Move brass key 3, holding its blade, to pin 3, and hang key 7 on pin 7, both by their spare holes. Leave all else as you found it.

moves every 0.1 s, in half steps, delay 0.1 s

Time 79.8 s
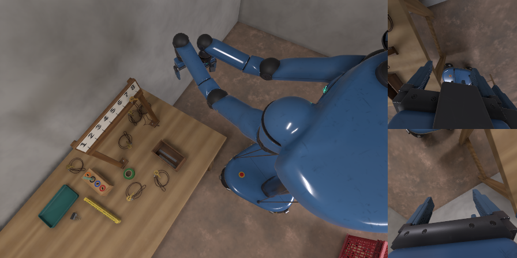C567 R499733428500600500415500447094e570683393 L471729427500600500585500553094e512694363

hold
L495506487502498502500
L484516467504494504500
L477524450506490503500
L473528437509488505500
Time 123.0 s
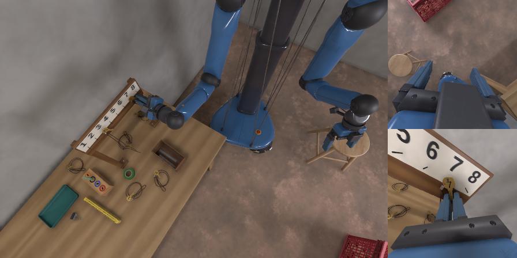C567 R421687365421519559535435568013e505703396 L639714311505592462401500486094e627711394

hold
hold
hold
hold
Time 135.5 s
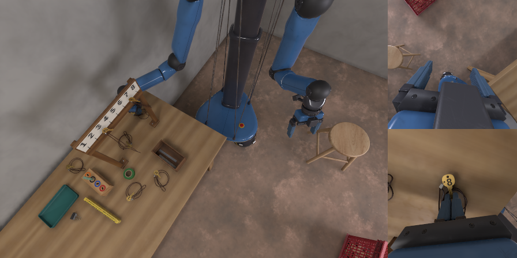C567 R392771389499600500514501599007e461705429 L604714327505592462401500487094e593711411

R483498496500536500500
R481498496500534500500
R481498496500534500500
R481500496500534500500
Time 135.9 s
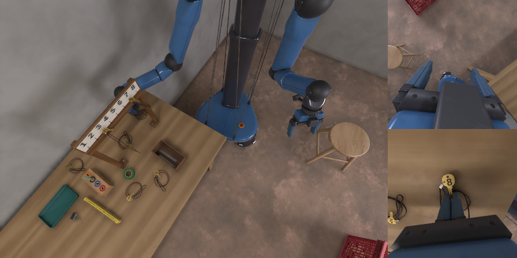C567 R387771388500600500540500592007e457703427 L604714327505592462401500487094e593711411

R481498496500534500500
R481498496500534500500
R481498494500536502500
R481500496500534500500
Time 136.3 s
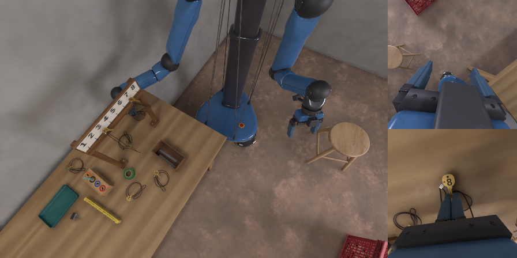C567 R383771386499600500566500575007e452700425 L604714327505592462401500487094e593711411

R479500494500526500500
R477498492500520500500
R493500489
R513504489
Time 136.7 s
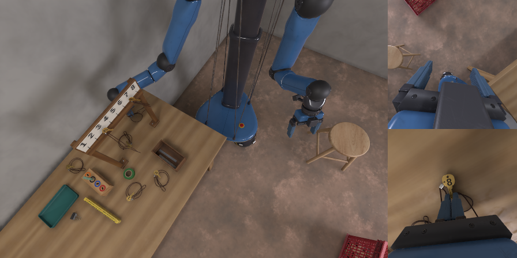C567 R378771385499600500579500561007e448697422 L604714327505592462401500487094e593711411

R521510492
R517514494500500500500
R510514497
R504512500
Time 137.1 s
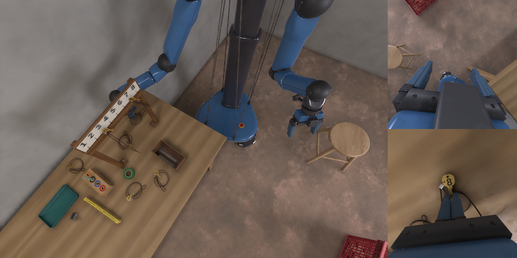C567 R382773383499600500579500561007e450698422 L604714327505592462401500486094e593711411

hold
R500502500
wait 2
R500502500500500500510
R500502500500500500506
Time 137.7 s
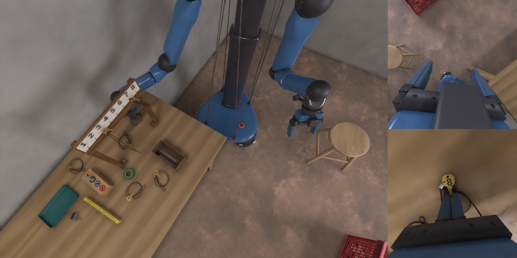C567 R382774383499600500579500561007e450698422 L604714327505592462401500487094e593711411

hold
hold
hold
hold
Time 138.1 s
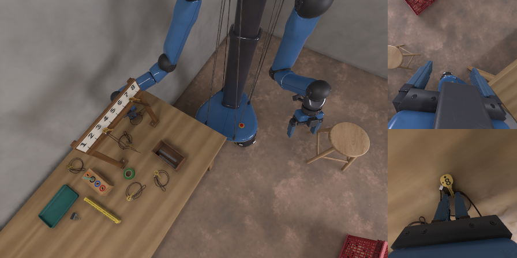C567 R382774383499600500579501561016e450699422 L604714327505592462401500487094e593711411

hold
hold
hold
hold
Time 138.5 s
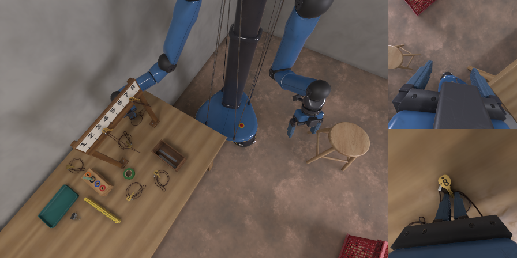C567 R382774383499600500579500561013e450699422 L604714327505592462401500487094e593711411

hold
hold
hold
hold
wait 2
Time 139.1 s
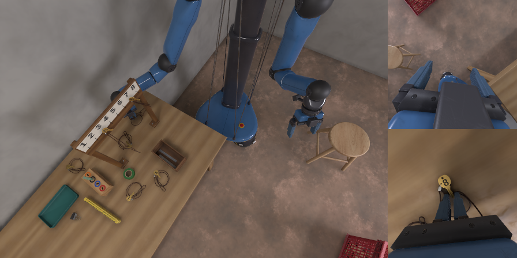C567 R382774383499600500579500561013e450699422 L604714327505592462401500487094e593711411

hold
hold
hold
R500500500500488500500
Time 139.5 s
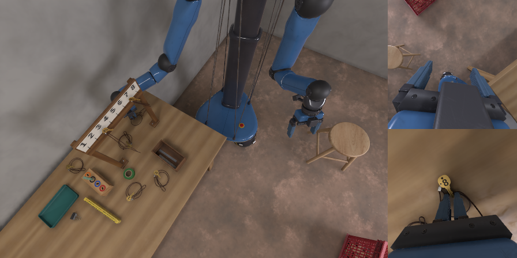C567 R382774383499600500579500561013e450699422 L604714327505592462401500487094e593711411

R500502502500476500500
R498502504500472500500
R498502504500472498500
R498502504500472498500
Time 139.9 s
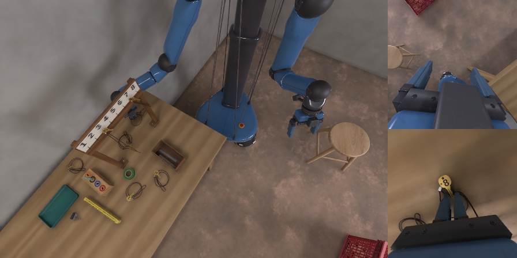C567 R382775383500600500565500576013e450698422 L604714327505592462401500486094e593711411

R498502504500474500500
R500502502498484500500
hold
hold
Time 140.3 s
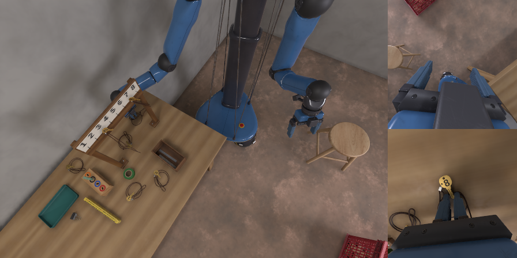C567 R382774384500600499555501583013e450699423 L604714327505592462401500487094e593711411

R500502500500500500494
R500502500500500500494
R500502500500500500494
hold
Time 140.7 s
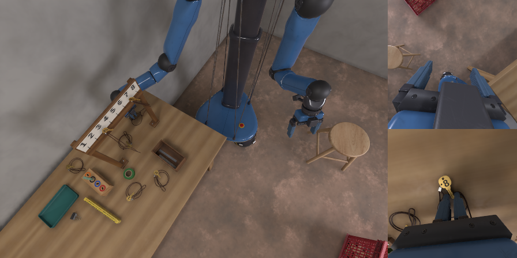C567 R382774384500600499555500584008e450699423 L604714327505592462401500487094e593711411

hold
hold
hold
hold
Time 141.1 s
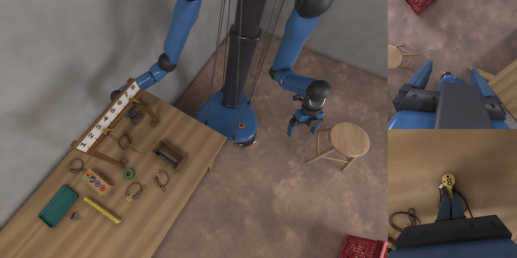C567 R382774384500600499555500584007e450699423 L604714327505592462401500487094e593711411

hold
hold
hold
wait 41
R500492500500506500500
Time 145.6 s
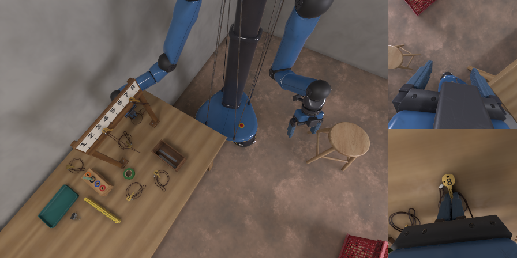C567 R382774384500600499555500584007e450699423 L604714327505592462401500487094e593711411

R500480500500510500500
R498470500500514500500
R498464500500516500500
R488464497500520500500
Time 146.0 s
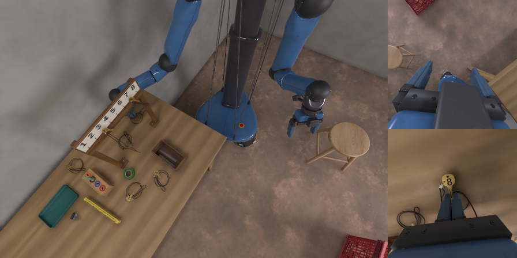C567 R382768384500600499563501578007e451699423 L604714327505592462401500486094e593711411

R475468493500522500500
R463484490500522500500
R456500487500522500500
R456506487500520500500
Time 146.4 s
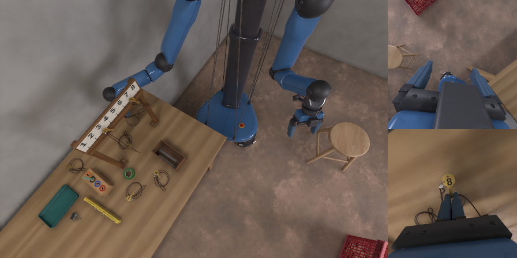C567 R375765382500600500575500566007e444694420 L604714327505592462401500487094e593711411

R463506490500518500500
R469504493500514500500
R479504494500510500500
R498504498500506502500
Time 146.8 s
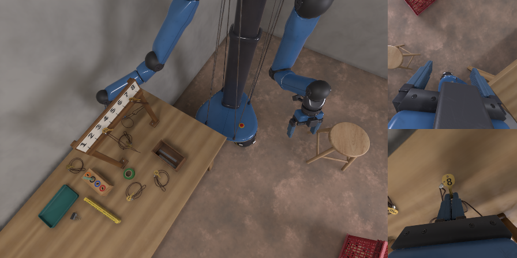C567 R368766379500600500582500557007e436687416 L604714327505592462401500487094e593711411

R518506502
R530508503
R535508504
R539510506
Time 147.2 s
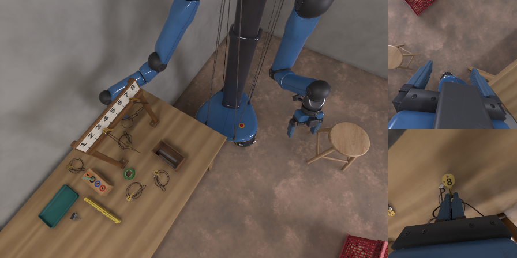C567 R373768380499600500583501556007e442693419 L604714327505592462401500486094e593711411

R543512505
R539516504
R531518505
R523518504
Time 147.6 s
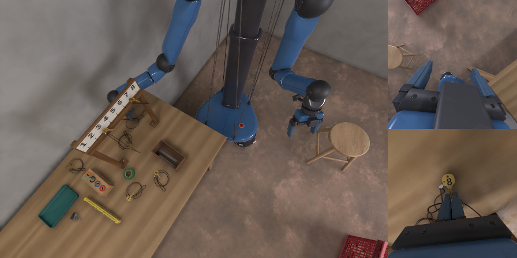C567 R381771381499600500583501556007e449698422 L604714327505592462401500486094e593711411

R518518502
R512514501
R508512501
R504508502
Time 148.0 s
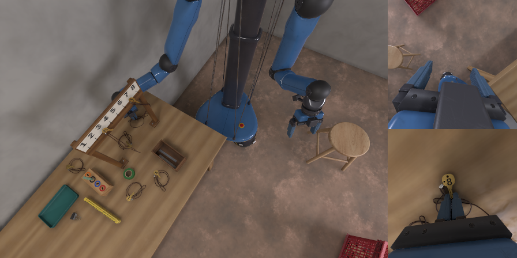C567 R384774382499600500583501556007e451699422 L604714327505592462401500487094e593711411

hold
hold
hold
hold
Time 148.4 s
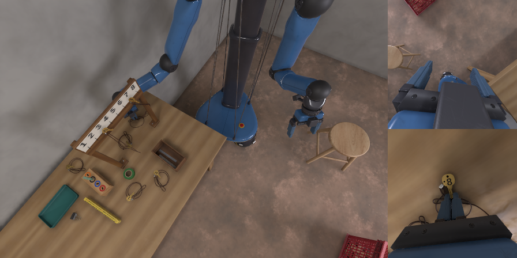C567 R384774382499600499583501556007e452699423 L604714327505592462401500487094e593711411

hold
hold
hold
R502504502500500498506
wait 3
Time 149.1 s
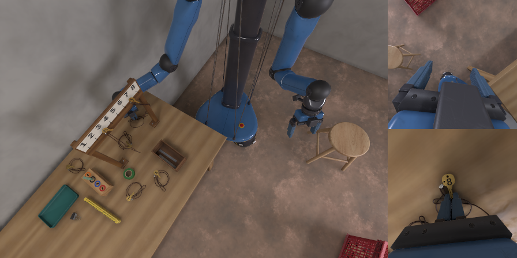C567 R384774382499600499583501556009e452699423 L604714327505592462401500487094e593711411

hold
hold
hold
hold
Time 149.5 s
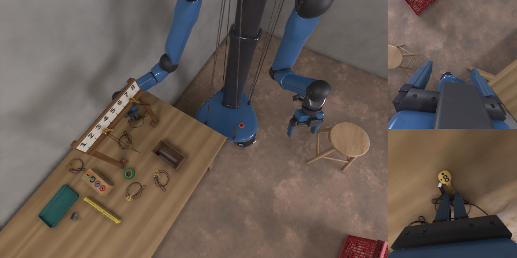C567 R384774382499600499583501556013e452699423 L604714327505592462401500487094e593711411

hold
hold
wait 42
R500494502
R500484502
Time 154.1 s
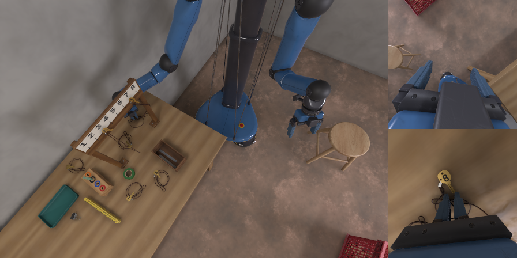C567 R384774382500600499583501556013e452700423 L604714327505592462401500487094e593711411

R498472502
R498462502
R498454504
R499446508
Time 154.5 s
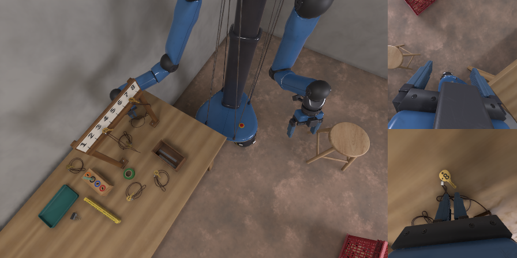C567 R384767382499600499583501556013e453700423 L604714327505592462401500486094e593711411

R506444521
R516448537502500500540
R528460555502500500540
R537472568500500498540
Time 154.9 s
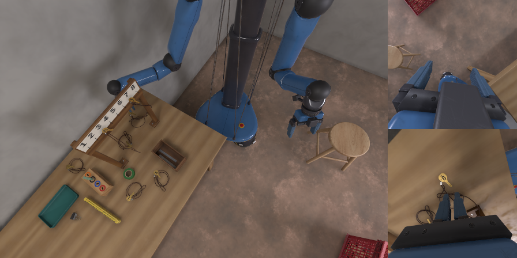C567 R387755390499600500583501556017e458704428 L604714327505592462401500486094e593711411

R542478572500500498540
R542482570500500500540
R537486566500500500540
R532488559502500498537
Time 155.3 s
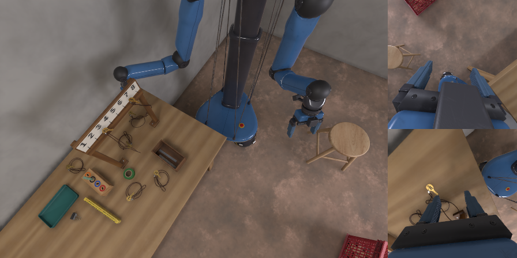C567 R395751404499600499583501556064e466707435 L604714327505592462401500486094e593711411

R527488549
R525490544
R520492536
R515494529
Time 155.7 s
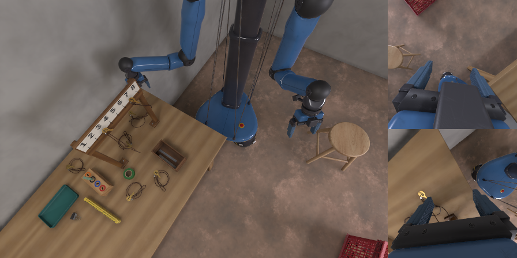C567 R401748416500600500583500556094e475710441 L604714327505592462401500487094e593711411

R508496517
hold
R500500500
hold
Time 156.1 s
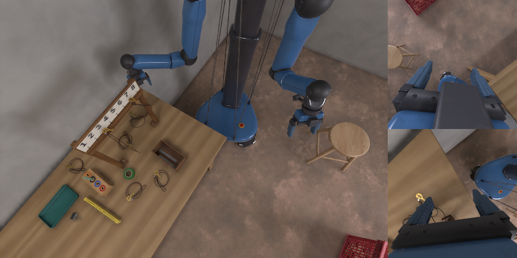C567 R402747418500600500583500556094e476710441 L604714327505592462401500487094e593711411

hold
hold
hold
hold
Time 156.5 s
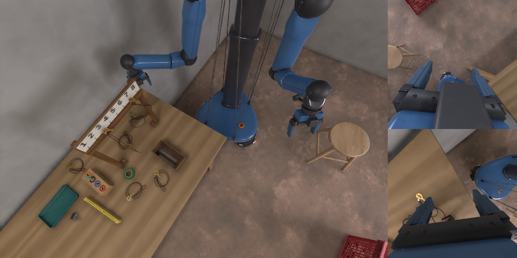C567 R402747418500600500583500556094e476710441 L604714327505592462401500487094e593711411

hold
hold
hold
hold
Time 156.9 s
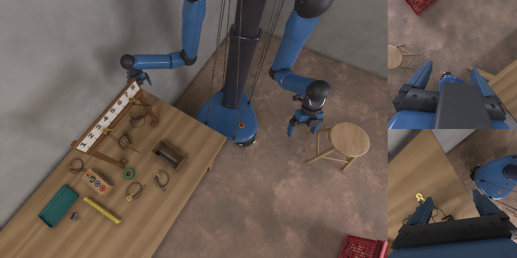C567 R402747418500600500583500556094e476710441 L604714327505592462401500487094e593711411

hold
hold
hold
hold
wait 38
done
